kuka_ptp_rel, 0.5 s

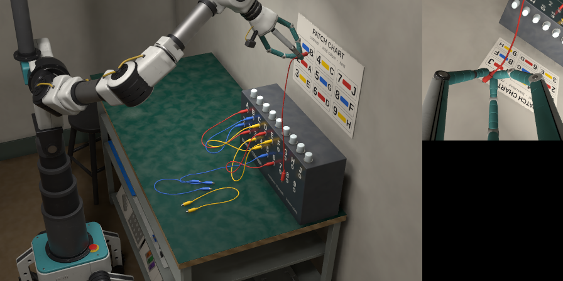R joints 136 54 -102 75 88 -81 -72, 721 -502 613, 68 -11 -73, 3 99 -11, 5, tips 0 -14 198, 4 5 196, -5 5 198. Torso joints 365. Base. Camera -80 -1931 1489, 28 76 -59, 94 -35 0

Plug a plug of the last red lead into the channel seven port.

PTP_REL {A1 1.65, A2 -1.51, A3 -0.99, A4 -2.62, A5 1.12, A6 -0.10, A7 -1.42}
GRIP(0.0)
SET_torso({t1 -0.9})
